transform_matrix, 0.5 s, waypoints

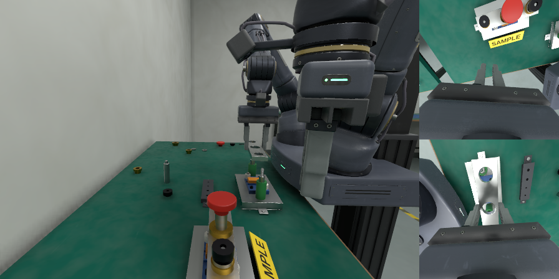R 285 107 154, 0 0 -100, 100 -5 0, 41. L 302 487 217, 0 0 -100, -35 -94 0, 15. Base. Camera 413 696 314, 2 -97 -23, -100 -2 1
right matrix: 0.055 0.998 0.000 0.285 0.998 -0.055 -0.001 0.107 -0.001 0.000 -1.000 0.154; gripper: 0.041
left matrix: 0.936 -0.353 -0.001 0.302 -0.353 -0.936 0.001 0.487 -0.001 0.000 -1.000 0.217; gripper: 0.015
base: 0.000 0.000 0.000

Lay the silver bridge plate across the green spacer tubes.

right matrix: -0.002 1.000 -0.001 0.278 1.000 0.002 0.000 0.116 0.000 -0.001 -1.000 0.136; gripper: 0.032
left matrix: 0.936 -0.353 -0.001 0.302 -0.353 -0.936 0.002 0.486 -0.002 -0.002 -1.000 0.217
